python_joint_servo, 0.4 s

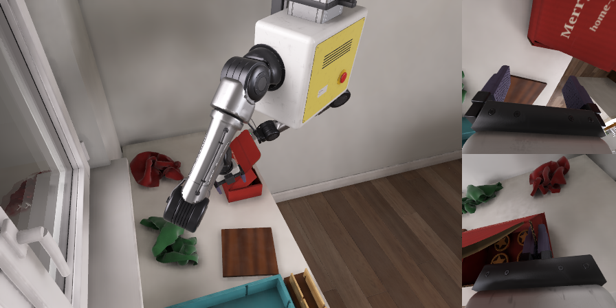R joints 0 31 -59 91 -4 5 23, 311 -42 119, 51 78 -36, 83 -56 -4, 3. L joints -9 47 -56 125 28 -69 34, 150 168 159, -8 -26 -96, -43 -86 27, 94. Torso joints 685. Base. Camera -450 831 1117, 50 -55 -67, -74 -67 0
right.servo_j([0.000, 0.538, -1.030, 1.581, -0.076, 0.086, 0.406])
right.gripper.move(0.003)
left.servo_j([-0.149, 0.823, -0.976, 2.187, 0.495, -1.209, 0.600])
left.gripper.move(0.094)
torso.move(0.685)
base.move(0.000, 0.000, 0.000)

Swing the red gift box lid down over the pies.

right.servo_j([0.000, 0.537, -1.031, 1.581, -0.075, 0.081, 0.407])
right.gripper.move(0.005)
left.servo_j([0.076, 0.700, -0.977, 1.968, 0.851, -1.238, 0.363])
